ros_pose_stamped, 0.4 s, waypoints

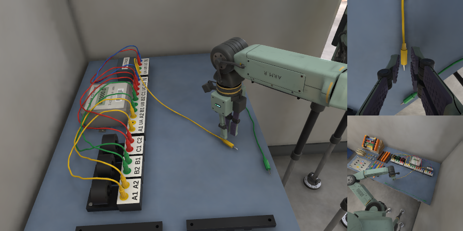R 590 -72 54, -3 6 -100, -95 -32 0, 18. Base. Camera 924 365 617, -27 -69 -68, -91 41 -6
pose: {position: {x: 0.5895, y: -0.0717, z: 0.0536}, orientation: {x: -0.812, y: 0.583, z: 0.029, w: 0.018}}
gripper: {position: 0.0178}
base: {forward: 0.0000, left: 0.0000, turn_left: 0.000}

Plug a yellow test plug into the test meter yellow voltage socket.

pose: {position: {x: 0.5916, y: -0.0705, z: 0.0188}, orientation: {x: -0.809, y: 0.587, z: 0.028, w: 0.021}}
base: {forward: -0.0001, left: 0.0002, turn_left: 0.000}
